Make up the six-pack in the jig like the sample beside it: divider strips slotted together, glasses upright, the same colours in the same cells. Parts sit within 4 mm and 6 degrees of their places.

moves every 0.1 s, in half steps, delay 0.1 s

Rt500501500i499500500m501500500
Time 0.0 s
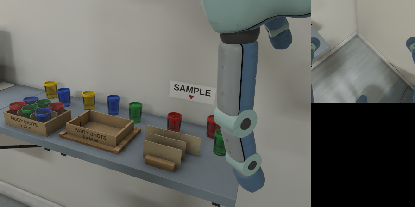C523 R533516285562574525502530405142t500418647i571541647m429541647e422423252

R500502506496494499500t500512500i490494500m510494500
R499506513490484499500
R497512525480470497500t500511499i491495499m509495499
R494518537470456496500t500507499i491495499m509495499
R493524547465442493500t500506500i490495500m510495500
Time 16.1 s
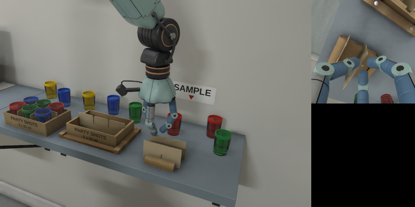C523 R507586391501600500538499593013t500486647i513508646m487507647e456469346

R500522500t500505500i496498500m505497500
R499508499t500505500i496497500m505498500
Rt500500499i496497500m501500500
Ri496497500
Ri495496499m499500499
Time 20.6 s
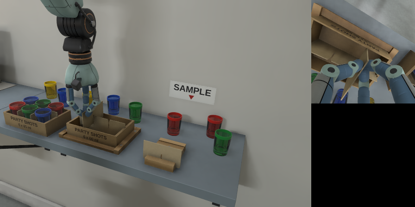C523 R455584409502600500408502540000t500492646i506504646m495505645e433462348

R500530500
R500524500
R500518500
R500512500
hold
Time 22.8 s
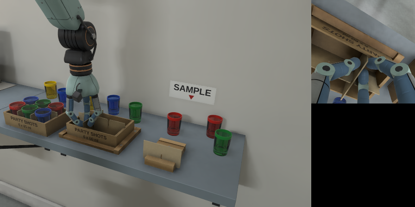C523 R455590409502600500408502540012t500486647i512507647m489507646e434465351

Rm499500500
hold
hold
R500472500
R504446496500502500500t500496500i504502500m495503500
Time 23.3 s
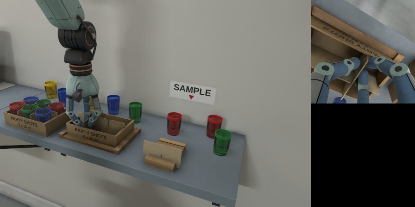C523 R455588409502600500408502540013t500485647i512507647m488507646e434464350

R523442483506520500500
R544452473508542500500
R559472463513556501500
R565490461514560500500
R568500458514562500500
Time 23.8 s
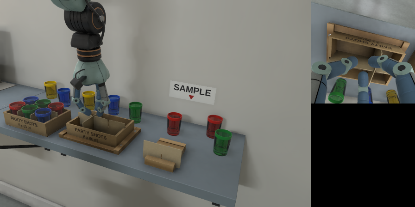C523 R467578402504600508430497571022t500481647i516509647m484510646e434457339

R568502458516564501500
R568502458516564501500
R568502458514564500500
R567502459513562501500
R567502459514564500500
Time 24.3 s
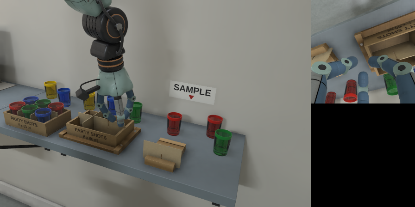C523 R485578391510598518482484597022t500481647i516509647m483510646e438455333

R568502458514564500500
R564500459514560500500
R555500465511552500500
R541502476508540500500
R523502486506522500500
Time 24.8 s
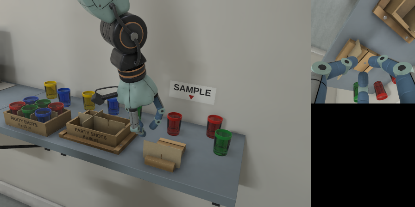C523 R501579381520596522532473591022t500481647i516509647m483510646e441455331

R508500494501506499500
hold
R499500501
R499502501499500501500
R501506504493502507500
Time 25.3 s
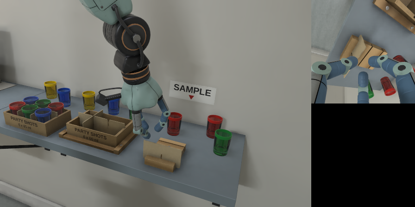C523 R502579381521595521535472589022t500481647i516509647m483510646e442455331

R506510506487502513500
R508516509482502518500
R511520509477502523500t500505500i495497499m504498500
R510524507479502521500
R507528507482502518500t500505500i495497500m504498500
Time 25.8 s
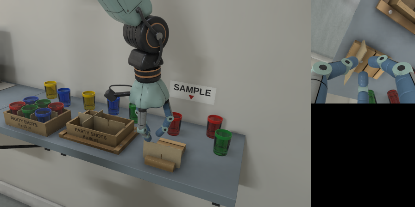C523 R504583382505600505540494592015t500485647i513507646m486509646e450461339

R504532504t500505500i496498500m504497500
R501534501497500503500t500505500i496498500m504497500
R499520499t500505500i495497500m504497500
Rm504497500
R500502500t500500499i501500500m504497500
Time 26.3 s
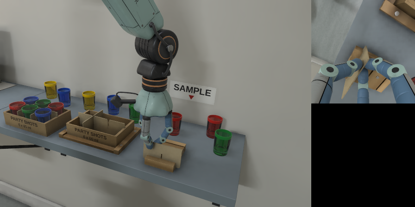C523 R504589382500600500540500592005t500490647i508505647m490506647e455466343

Rt500499499i501500499m505497499
Rt500502499i499499499
Rt500510496i489493494m509494494
R500496500t500517492i481488488m517490487
R500472500t500521488i476485482m523486481
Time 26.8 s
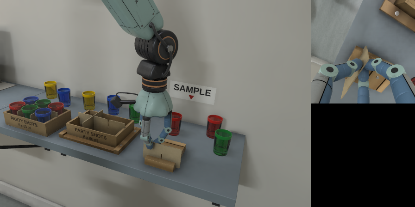C523 R504589382500600500540500592000t500491647i506504646m494504646e455466343

R500442500
R494422503500494500500i478486483
R487420507499486501500m521486483
R472444517499466501500
R459472527499446501500
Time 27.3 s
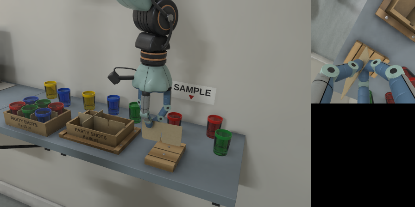C523 R501572384500600500528500596000t500492646i505504646m494504646e447459337

R450490530497438503500
R450498530497438503500
R450502530499436504500
R450500530499438504500
R450500530500438503500
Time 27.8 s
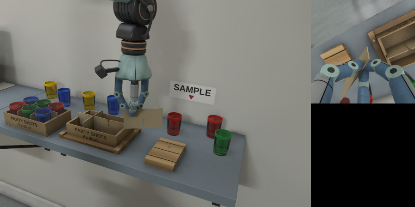C523 R487571392498600497470502595000t500492646i505504646m494504646e442459338

R450500530500438503500
R450500530500438503500
R450500530499438504500
R450502530497438503500
R452504528499440501500
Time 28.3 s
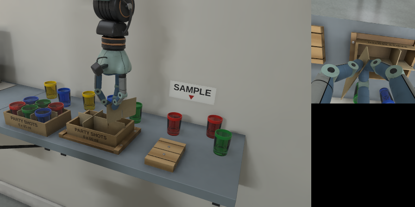C523 R474571400497600495422501562000t500492646i505504646m494504646e438459341

R462508524500452503500
R472512517500464503500
R484510510501480501500
hold
hold
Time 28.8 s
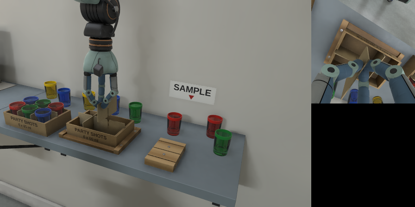C523 R467573404498600494407500538000t500492646i505504646m494504646e437460344

hold
R501506504499502501500
R501512507
R501514504499502501500
R501514501
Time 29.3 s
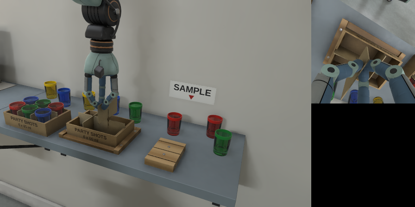C523 R467575405497600494408499539000t500492646i505504646m494504646e437461345

R500516500
R500518500
R500516500
R500514500
R501510501501500499500t499519488m520486484
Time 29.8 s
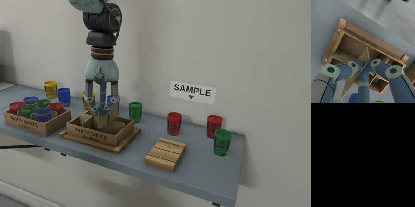C523 R468579405496600494408499539000t500492646i505504646m494504646e439463347

R500506503504500499500
R500506500508500497500
R499508496510500496500
R499514496
R499520499
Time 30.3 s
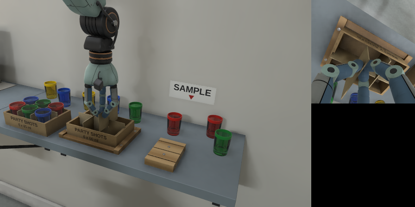C523 R468582405499600499408499539000t500492646i505504646m494504646e438462346

R500528500
R500532500
R500530500
R500524500t499519488m520485484
R500518500t499519488
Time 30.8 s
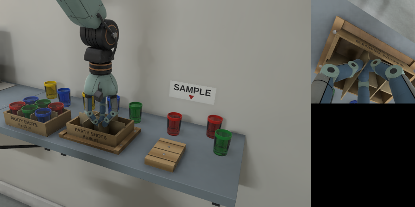C523 R468589405499600499408499539000t500492646i505504646m494504646e440465350

R500510500t499519488
Rt499520488
R500502500t500519489m521487483
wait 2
Rt500510495i488492493m511493493
Rt500500499i499500500m500499500
Rt500498500i502501500m498501500
Rt500496500i503502500m497502500
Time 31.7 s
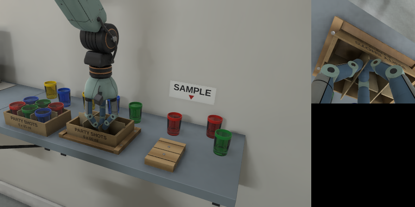C523 R468590405499600499408499539001t500491647i506505646m493505647e440465350

Rt500495500i505502500m495502500
Rt500495500
Rt500497500i504501500m494502501
Rt500499500m494502501
Rm494502501
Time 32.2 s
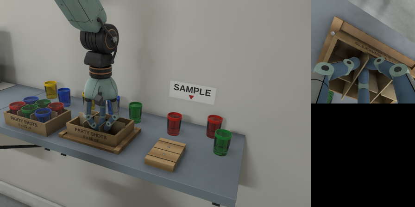C523 R468590405499600499408499539010t500485647i511507646m491506646e440466350

Rm493502502
hold
Rm493502503
R500502503m492503503
hold
Rm492503503
hold
Rm491503503
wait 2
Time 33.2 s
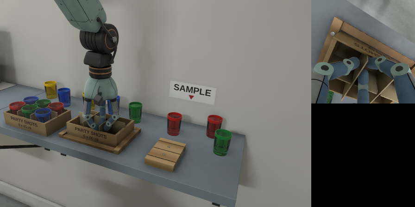C523 R467590404499600499408499539013t500485647i512507646m489507646e440465350

R500472503
R504442501t500494500i506503501m485507503
R523430497501504499500t500482500i517509501m481511500
R548436494504510496500t500478500i520511500m485510498
R578462490507516493500t500484500m491507498
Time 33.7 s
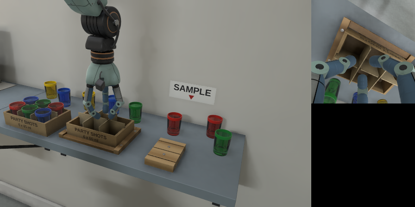C523 R473577404500600501409500542046t500470647i524514647m470516648e438460344

R598484487510520493500m497503499
R608498486511522492500
R610500486511522489500
R609502487511520489500
R610502486511520489500
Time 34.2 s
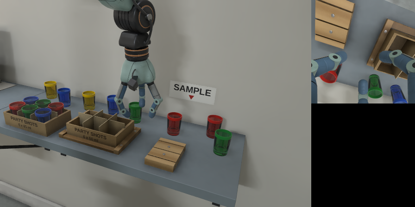C523 R501575401509599510419501559060t500462647i533519646m467519647e447462342

R610502486513522490500
R609502487513522490500
R610500486511522489500
R610500486511522489500
R609502487513522490500
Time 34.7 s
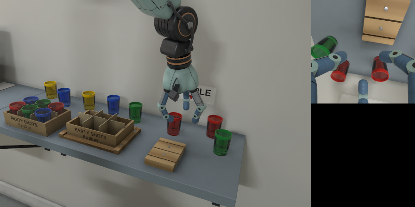C523 R532575397521596518433501574060t500462647i533519646m467519647e459468342

R606502487513522490500
R591502489510518490500
R571502492507514493500
R538500496504508496500
R513500499
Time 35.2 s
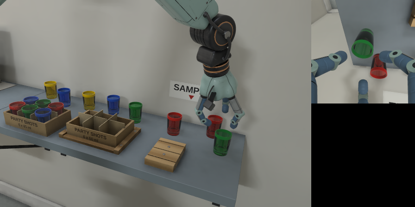C523 R553576395529593522444498583060t500462647i533519646m467519647e469475342

hold
hold
R501506501494500508500
R506510503486500517500
R508516506482500524500
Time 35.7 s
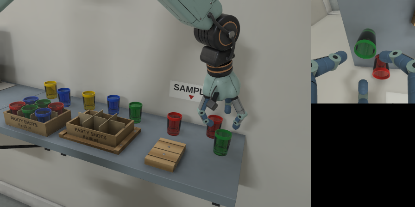C523 R554577395524596517445499583060t500462647i533519646m467519647e472478343

R508518506480500528500
R508522503479500530500
R508526503480500525500t500505500i496498500m505497500
R503534503486500517500
R500538500t500505500i496498500
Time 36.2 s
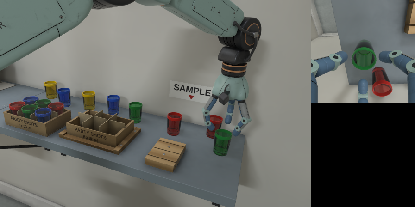C523 R555584396501600500445500583053t500466647i531518646m470517647e484497349

R500524500t500505500i496498500m505497500
R500508500500500500500t500505500i496498500m505497500
Rt500505500i496498500m505497500
Rt500505500i496498500m500500499
Rt500502499i498499500m503498499
Rt500506498i493496498m509495497
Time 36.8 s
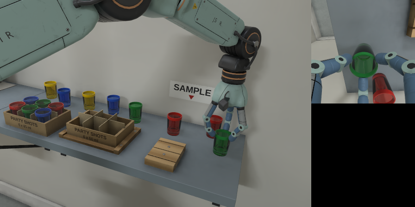C523 R555587395500600500445500583044t500472647i526516647m474515647e484499350

R500496500t500509496i488492495m515491494
R500468500t500511496i486491494m515491494
R499438501i486492494
R493414501
R480410506i487493495
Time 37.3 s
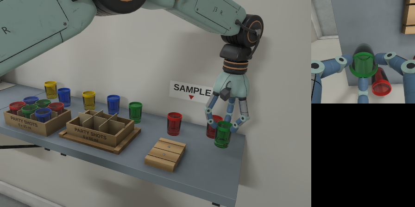C523 R554576396500600500445500583041t500472646i526514646m476514646e482495349

R449430514
R418456522500498500500
R400478529
R395494531499496501500
R394500529
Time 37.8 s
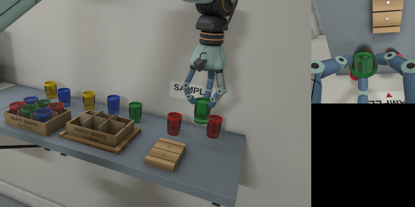C523 R533565402501600500443501582041t500473646i526514646m476514646e467479349

R394500529
R395498531501498501500
R392498531501496501500
R395500531
R395500531499498501500
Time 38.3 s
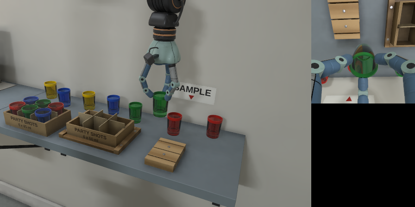C523 R507565409501600500442501581041t500473646i526514646m476514646e454470348

R392500531499496501500
R395498531
R397500529501498501500
R401502528501498501500
R419512524i486494495
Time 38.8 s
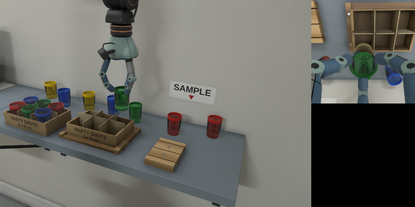C523 R475565419501600500440501580041t500473646i526514646m476514646e439464348

R443522517499498501500
R472518508
R492506503
hold
hold
R501526501
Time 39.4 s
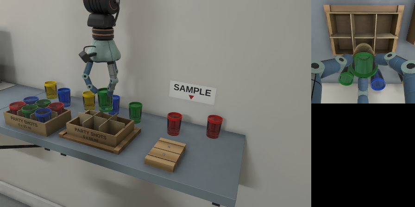C523 R467568421500600499439501579041t500473646i525515646m475514646e437465350

R501554501
R500568500
R500564500
R500550500
R500530500
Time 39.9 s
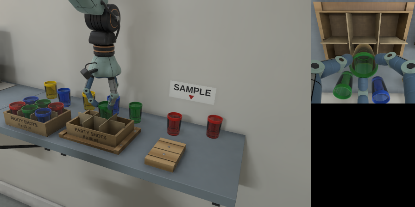C523 R468583421500600499439501579041t500473646i525515646m475514646e440470356

R500514500
hold
hold
hold
Rt500505498i493496498m507496498
Rt500499500i499500500m501500500
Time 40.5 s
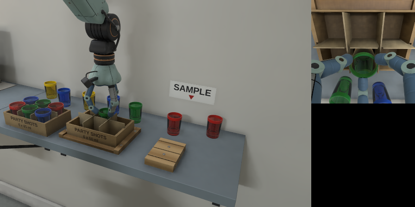C523 R468586421500600499439501579041t500472646i525515646m475514646e440471357

Rt500498500i502501500m498501500
Rt500496500i503502500m497502500
hold
Rt500498500
Rt500499500
Rt500499500
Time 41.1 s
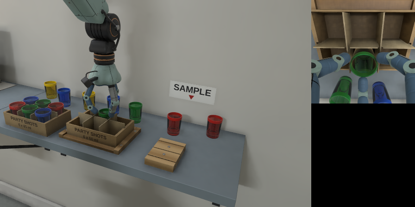C523 R468586421500600499439501579050t500467647i529517647m472516647e440471357

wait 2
R503472500
R513444499501500499500t500495500i504502500m495503500
R544446496508500494500
R576468495513500490500
R598484496516500487500
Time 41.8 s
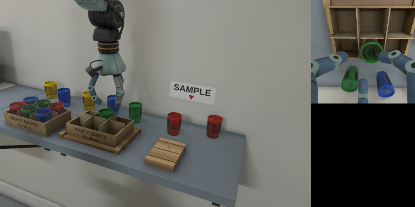C523 R477576421504600504439499579059t500463647i532519647m467519647e441467352

R605496497517500486500
R606502496517500486500
R607502495517500486500
R607502495517500486500
R603502496517500486500
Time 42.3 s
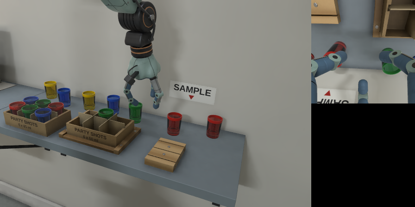C523 R506575420516597520438494578060t500462647i533519647m467519647e450468349

R588502497514500486500
R568502497511500489500
R537500500
hold
hold
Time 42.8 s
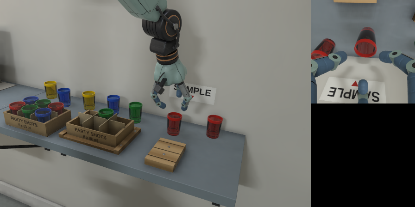C523 R521576420523593528438492578060t500462647i533519647m467519647e455471349

hold
hold
R501506501493500507500
R503512506483500514500
R506518508476500518500
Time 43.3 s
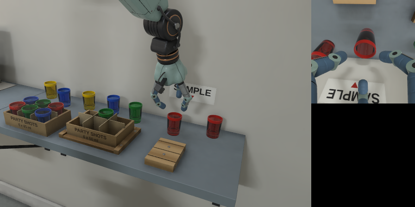C523 R521576420520595524438493578060t500462647i533519647m467519647e456471349

R506520508473500521500
R506522506474500523500
R506524506476500521500t500505500i496497500m505497500
R504532504484500513500
R501538501493500504500t500505500i496498500
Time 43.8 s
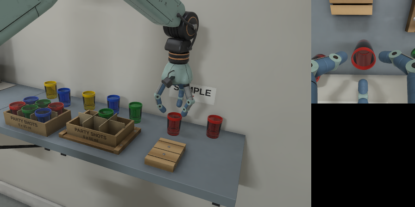C523 R522584421501600501439500579053t500466647i530517647m470517647e466490360

R500526500t500505500i496498500m505497500
Rt500505500i496498500m505497500
Rt500505500i496498500m505497500
Rt500505500i499500500m502499500
Rt500502499i496498499m504498498
Rt500506498i491495497m510495496
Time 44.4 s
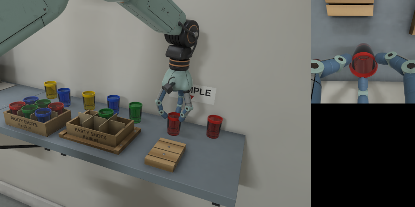C523 R522587421500600500439500579044t500472647i527516647m474515647e467492361

R500496500t500510496i485491494m515491494
R499470499m515492494
R499438499
R493416499t500510496
R480410497499496501500
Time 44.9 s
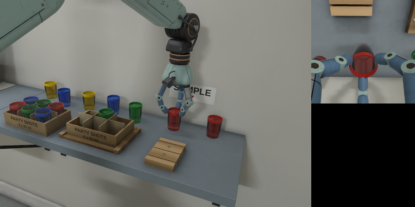C523 R522578421501600501439500579041t500472646i526514646m475514646e465487359

R448428493499490501500
R415456489500484500500
R397480487500482500500
R391492487500480500500
R394500487499480501500
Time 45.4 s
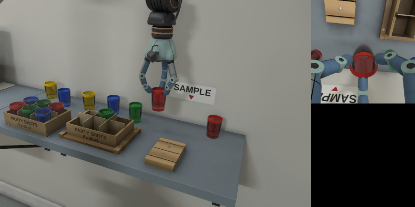C523 R502565419501600501430500571041t500473646i526515646m476514646e451471352

R395502486499482501500
R415514489501486501500
R439522493501488501500
R469516497
R492504500499498501500
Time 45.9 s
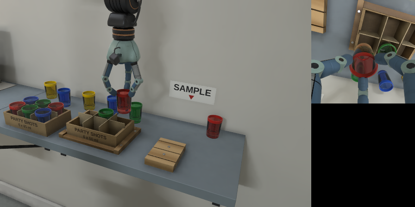C523 R480568416501600501420500560041t500473646i526515646m476514646e441464348

R500500500
hold
R500504500
R500528500
R500552500499500501500
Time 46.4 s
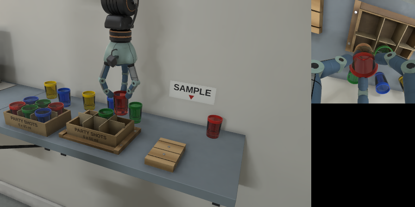C523 R480569416500600501420500560041t500473646i526515646m476514646e442465349

R501566501
R501566501
R500550500
R499530499
R499514499
